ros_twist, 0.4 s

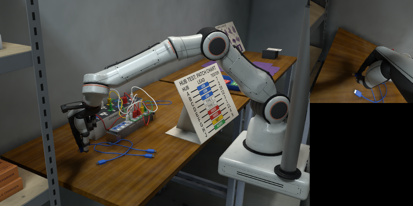R 631 436 950, -7 0 -100, 92 -38 -6, 0, tips 18 47 177, 24 72 176, 9 64 89, -15 60 80, -31 60 72. Base. Camera -199 1270 1560, 49 -80 -36, -85 -52 1

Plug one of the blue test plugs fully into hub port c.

twist: {linear: {x: 0.107, y: 0.030, z: 0.182}, angular: {x: -0.01, y: 0.00, z: 0.25}}
gripper: {position: 0.000}
thumb: {thumb_x: 0.000, thumb_y: 0.000, thumb_z: 0.000}
index: {index_x: 0.000, index_y: 0.000, index_z: 0.000}
middle: {middle_x: 0.000, middle_y: 0.000, middle_z: 0.000}
ring: {ring_x: 0.000, ring_y: 0.000, ring_z: 0.000}
little: {little_x: 0.000, little_y: 0.000, little_z: 0.000}
cmd_vel: {linear: {x: 0.000, y: 0.000}, angular: {z: 0.000}}
